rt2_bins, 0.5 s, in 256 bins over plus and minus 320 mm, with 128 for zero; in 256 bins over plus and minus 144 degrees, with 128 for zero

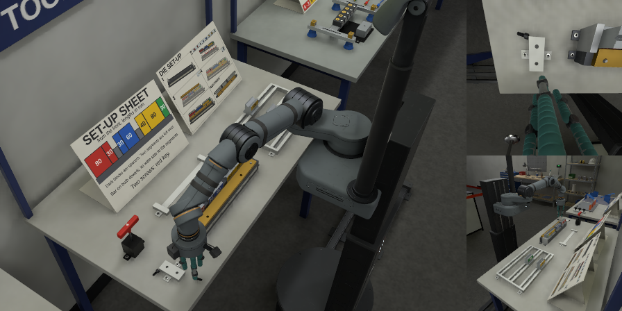R 307 528 913, -1 -1 -100, 72 -70 0, 40. Base. Camera -223 1146 2295, 36 -58 -73, -85 -53 0

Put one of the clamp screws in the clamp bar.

0 128 128 126 128 128 128 205 128 128 128
